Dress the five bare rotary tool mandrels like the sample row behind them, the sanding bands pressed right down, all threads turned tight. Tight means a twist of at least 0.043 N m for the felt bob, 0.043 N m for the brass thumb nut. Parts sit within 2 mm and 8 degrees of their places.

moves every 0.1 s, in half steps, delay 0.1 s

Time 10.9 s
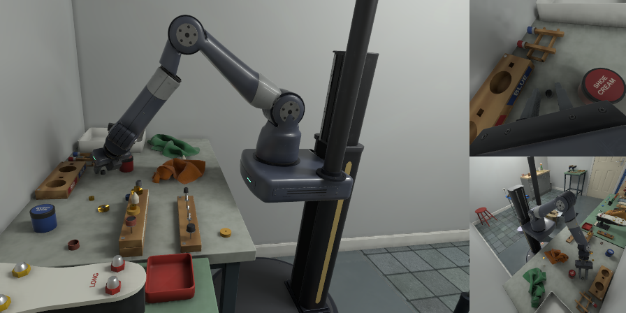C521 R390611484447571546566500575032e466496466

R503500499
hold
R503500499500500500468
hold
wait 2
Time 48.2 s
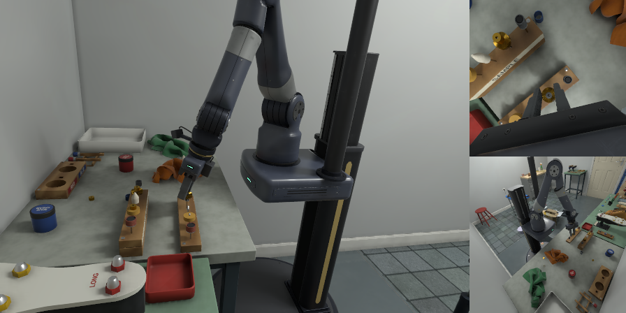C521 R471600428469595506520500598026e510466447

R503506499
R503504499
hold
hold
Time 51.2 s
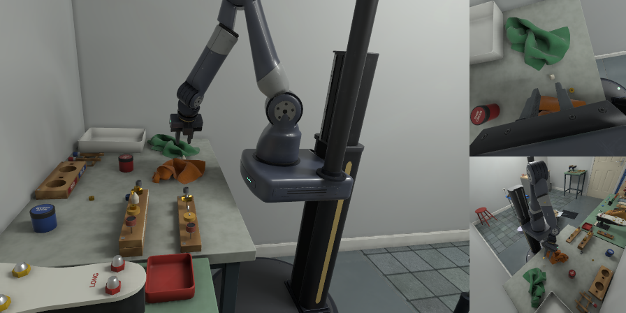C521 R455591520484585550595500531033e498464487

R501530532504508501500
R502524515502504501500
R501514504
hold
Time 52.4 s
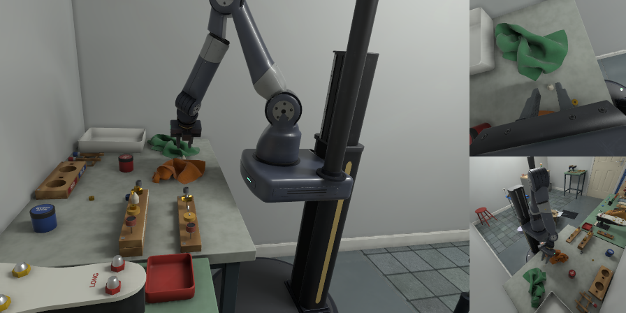C521 R455598526486584552596499527033e490469491

R498536514501502503500
R498534512
R500528506
R501524503
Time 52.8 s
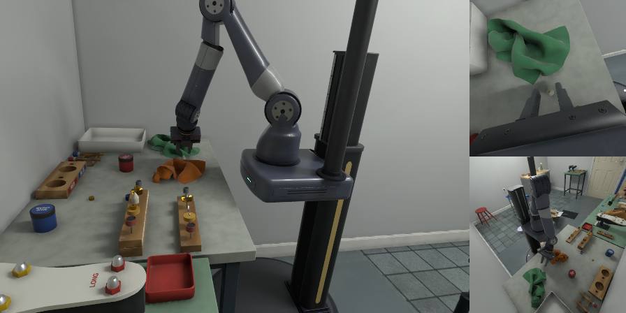C521 R454605529486584553597500526033e483475493

R501524503
R502522501
R503518499
R503510499
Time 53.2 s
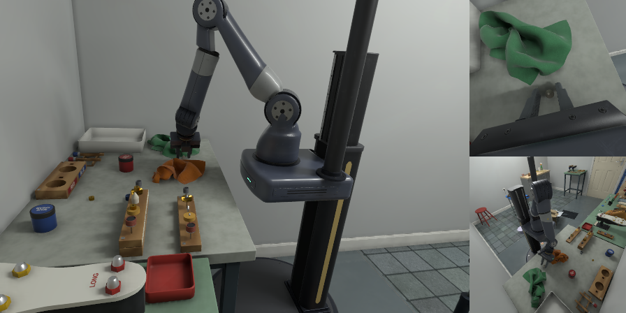C521 R454610529486584553597500526033e479478494

hold
R503500499
hold
R503500499500500500477
hold
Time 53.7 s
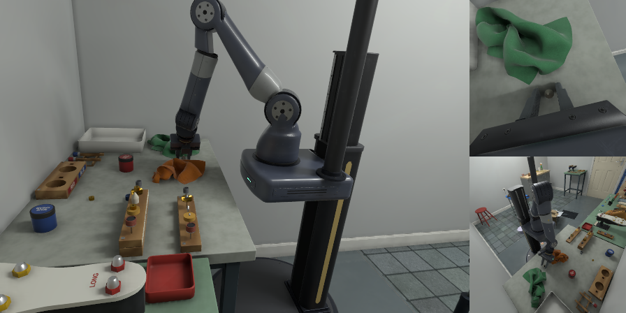C521 R454611529486584553597500526029e479479494

hold
hold
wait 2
R503498499
R503486499
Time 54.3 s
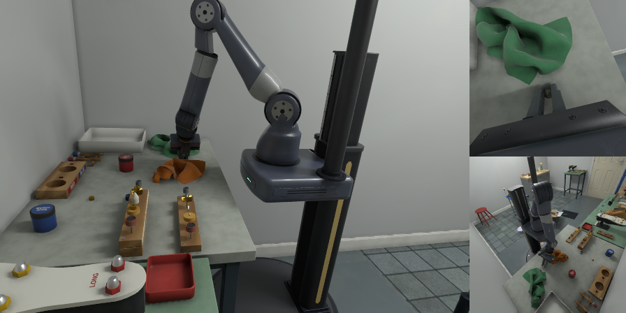C521 R454611529486584553597500526016e479479494

R503470499
R504450495
R505432485500496500500
R507420458500488500500
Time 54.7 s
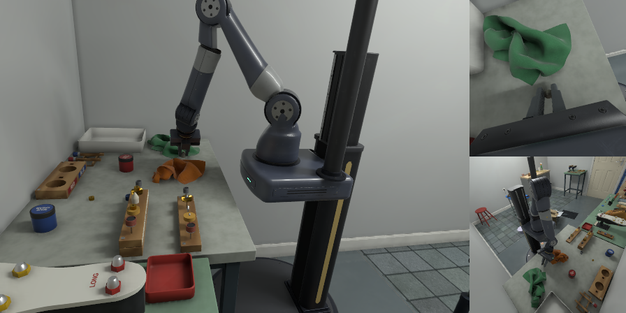C521 R454603528486584553596500526016e488470492

R507422429500482500500
R508442400500474500500
R510466382500466500500
R511484371500460500500
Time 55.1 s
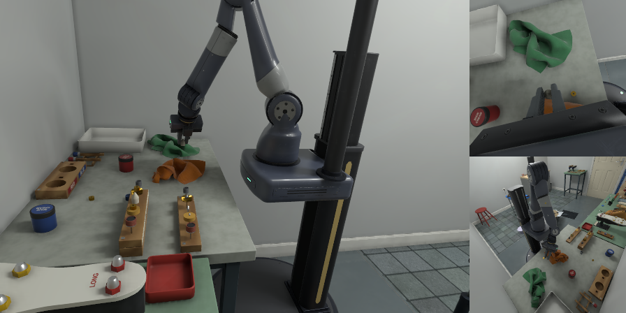C521 R455588511477584550591500542016e504461480

R512496372498458499500
R516500369498456499500
R521504370500456500500
R528504370500454500500
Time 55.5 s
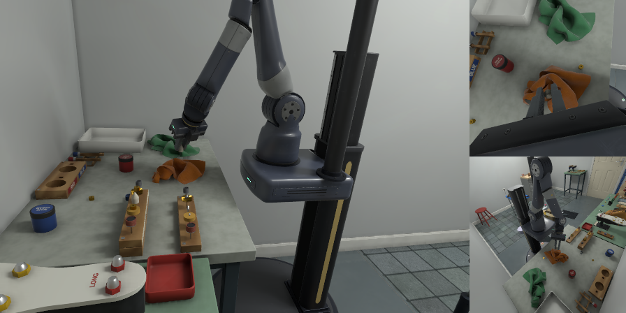C521 R458587483463584540573500568016e511459469

R531502372498454499500
R538500371498454499500
R544502371498454499500
R547504374498452499500
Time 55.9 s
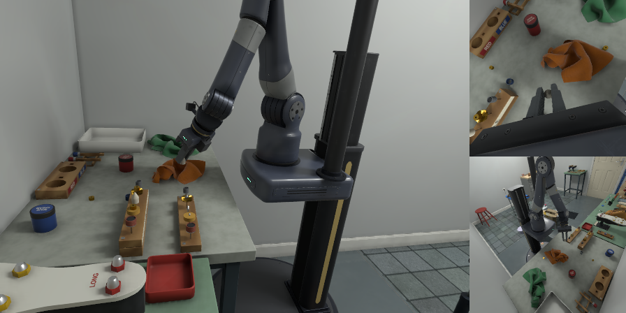C521 R465587455451584525546500589016e518459459

R548504379498454499500
R544506390500460500500
R540508406500466500500
R534510418498472499500
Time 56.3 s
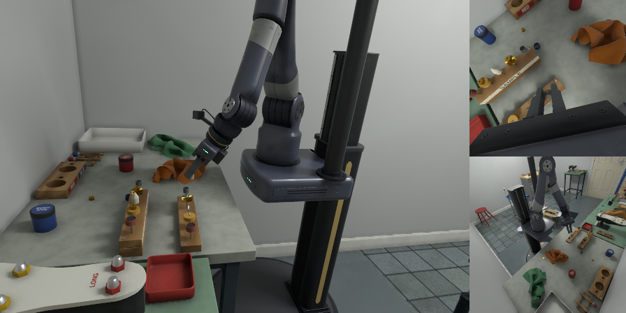C521 R475587431446584509516500599016e524460451

R530512432498478499500
R521518454500486500500
R512518474500492500500
R507512490
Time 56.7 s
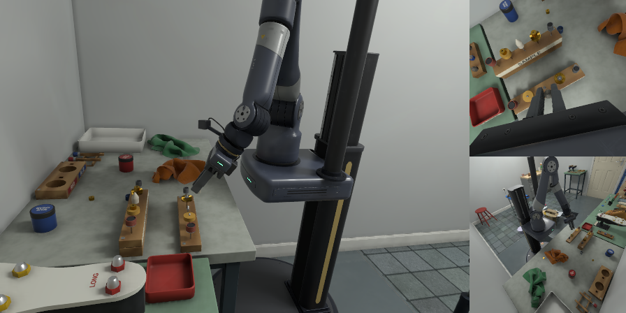C521 R480590419445584501502500600016e525463444

R506504495500498500500
hold
hold
hold
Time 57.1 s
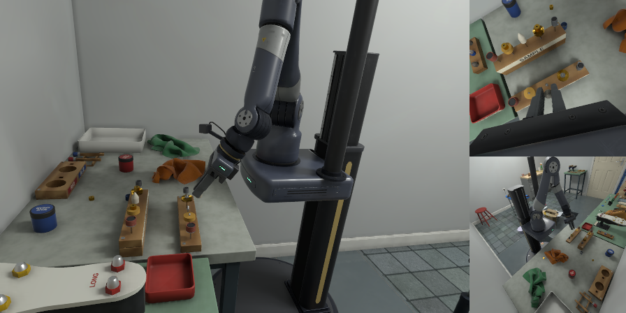C521 R480591418445584500500500600016e525463444

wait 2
R492506498
R483510495
R477514493
R477516493
R481516494
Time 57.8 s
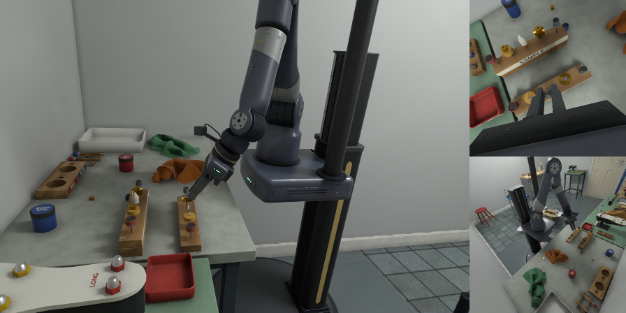C521 R476594417445584500501500600016e521465441

R489514495
R497512497
R503512499
R503512499
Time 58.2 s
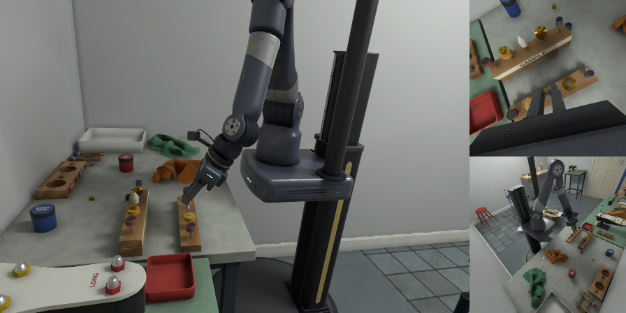C521 R474597417445584500500500600016e519467438

R503510499
R503506499
hold
hold
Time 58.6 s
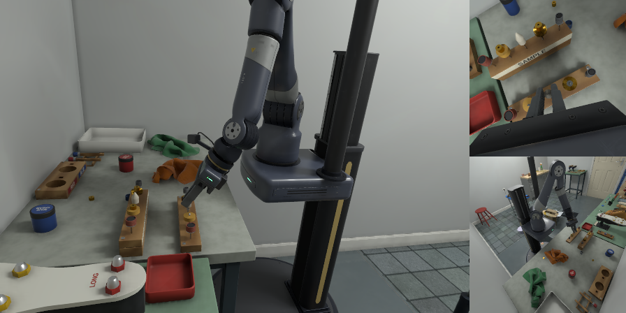C521 R474598417445584500500500600016e518468437

hold
R503502499
R501506498
hold
R501500498500500500513
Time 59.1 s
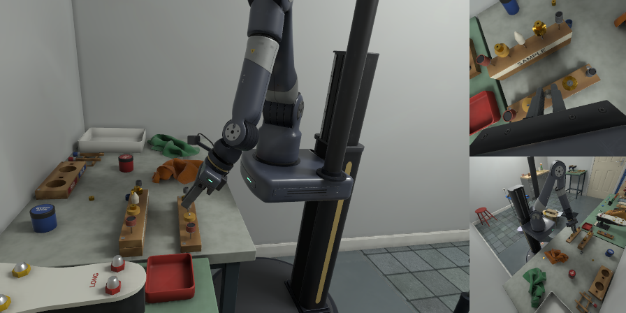C521 R474599417446584500500500600016e518469437

hold
hold
hold
R503500499501498498500
